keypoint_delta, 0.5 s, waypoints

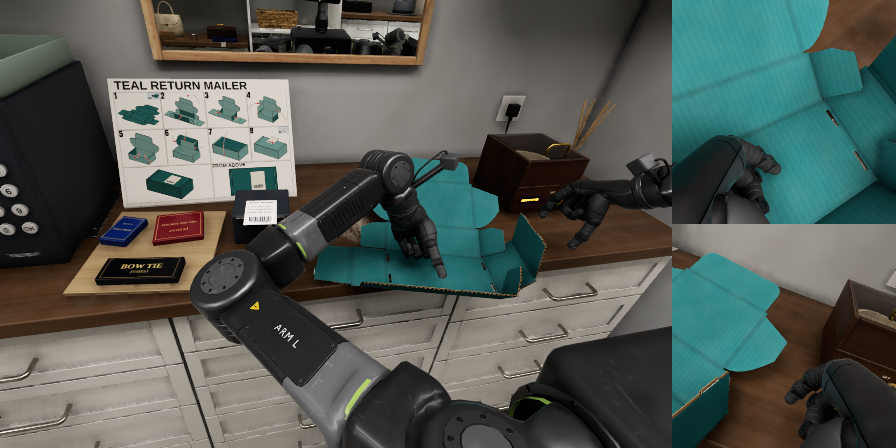R 464 373 555, -34 94 1, -14 -6 99, 53, tips 15 0 125, 15 93 125, 7 43 74, -10 40 66, -21 39 59. L 223 437 492, 44 69 -58, -26 -52 -81, 64, tips 15 7 124, 15 -101 125, 6 -44 74, -10 -41 66, -22 -39 59. Base. Camera 485, 3 58 82, 100 -6 0

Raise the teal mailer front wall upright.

R494480481519491461508512468t500498500i500503500m500500500r500500500l499500499 L478485450442547521457523517t500498500i500503500r500500499l500500500 B500500500
